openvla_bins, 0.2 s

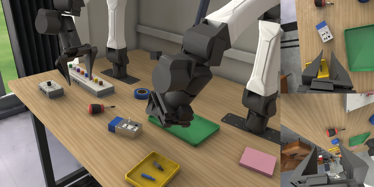R -203 -46 829, 32 95 -4, 84 -27 47, 68. L 33 44 657, -41 65 64, 87 6 49, 26. Camera 445, 2 -89 -46

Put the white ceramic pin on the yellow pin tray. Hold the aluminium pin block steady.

150 140 107 129 103 117 231 116 125 135 149 126 125 89
